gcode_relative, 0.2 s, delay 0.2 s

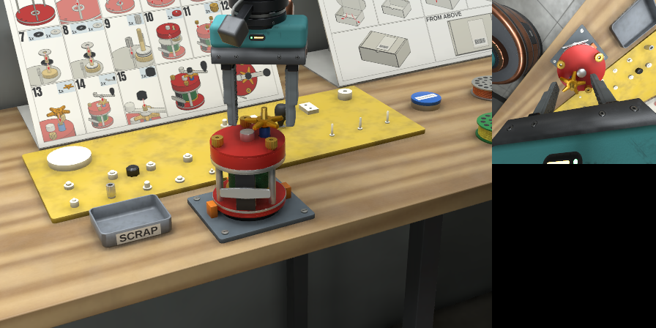R 579 281 131, 0 0 -100, 77 64 0, 60. Base. Camera -62 898 515, 66 -60 -45, -69 -73 -3

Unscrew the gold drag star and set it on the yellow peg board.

G91 G1 X-0.8 Y-0.8 Z-0.2 A0.0 B0.0 C-24.2 S60.4
